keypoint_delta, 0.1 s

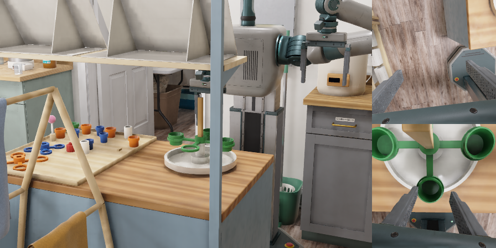R 79 492 1858, 0 100 0, -85 0 52, 65. L 474 315 1762, 0 100 0, -91 0 42, 128. Base. Camera 618, 0 26 97, 100 0 0

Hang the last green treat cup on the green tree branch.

R452483525499500498502499503 L499500500501500501501499501 B500500500
